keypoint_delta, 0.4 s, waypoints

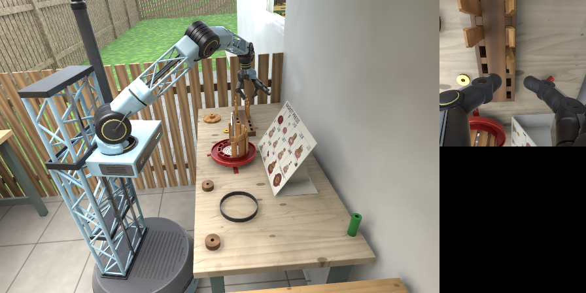R 141 639 1546, 7 100 -1, 100 -7 1, 32, tips 0 -29 175, 30 124 157, 0 27 178, -30 123 159. Base. Camera 829, -3 54 84, 100 6 0

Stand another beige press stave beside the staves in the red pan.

R502503507497502500506500505t500500500i500500500m500501500r500501499 B500500500
